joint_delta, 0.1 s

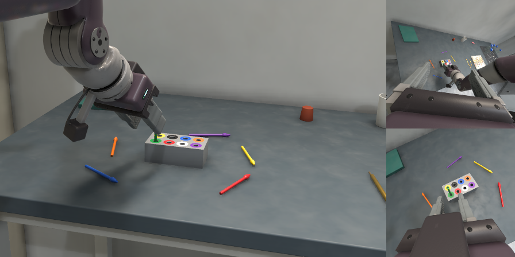R joints -18 59 41 87 31 -52 5, 491 -146 83, 69 -20 -69, -29 -96 0, 36. L joints 4 -4 43 129 -57 -52 -139, 394 62 372, 58 -62 -53, -46 -78 42, 94. Torso joints 867. Camera -198 -348 341, 92 16 -35, 19 -98 4

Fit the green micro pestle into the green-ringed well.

R455438536573522464538500 L500499500501500500500500
